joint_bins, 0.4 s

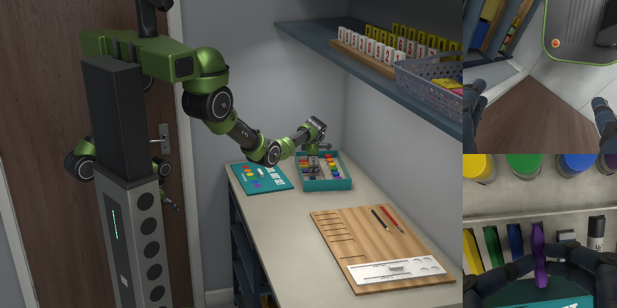R joints -8 40 54 25 -67 133, 724 -90 888, -4 -6 -100, -63 -77 7, 7, tips 0 -12 128, 12 12 131, -12 12 131. L joints 1 -48 125 0 -104 -1, 128 222 768, 21 0 -98, -98 0 -21, 126, tips 0 75 145, 12 -74 147, -12 -74 147. Torso joints 652. Base. Camera -773 -1372 1857, 58 71 -41, 76 -65 -4

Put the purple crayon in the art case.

128 128 121 129 134 125 0 128 128 128 128 128 128 128 128 128 128 128 128 128 128 128 255 128 128 128 128 128 128 128 128 128 128 128 128 128
